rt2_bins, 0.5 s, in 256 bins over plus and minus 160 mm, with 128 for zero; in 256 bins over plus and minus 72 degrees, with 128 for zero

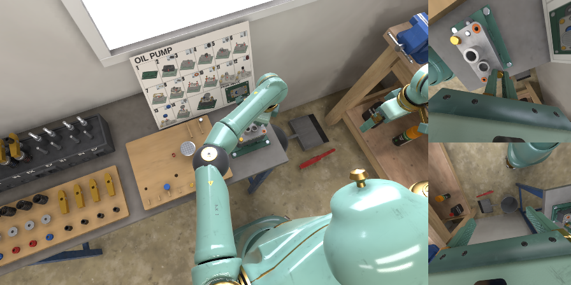R 310 -381 236, 0 0 -100, 0 100 0, 110. L 505 -96 90, -1 0 -100, 78 -62 -1, 12. Base. Camera 189 211 953, 33 -13 -94, -38 -93 0

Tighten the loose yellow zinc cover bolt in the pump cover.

0 128 128 128 128 128 128 0 128 128 128 128 128 31 239 128 128 128
